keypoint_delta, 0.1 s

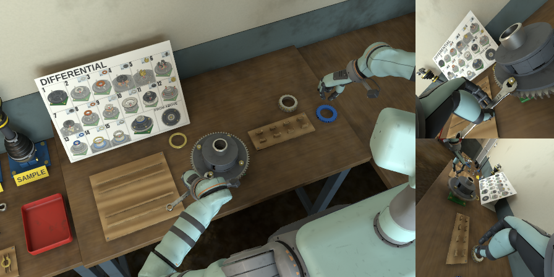R 346 976 741, 0 100 0, -97 0 23, 0, tips 12 30 105, 13 48 106, 5 37 63. L -55 1089 498, -3 100 7, 64 7 -76, 10, tips 11 -27 104, 18 -50 105, 3 -50 105. Base. Camera 1180, -1 85 52, 100 1 0

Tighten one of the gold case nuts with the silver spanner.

R500500500t500501500i500500500m500500500 L501499498494500509507502492t504490497i500503499m500502499 B500500500
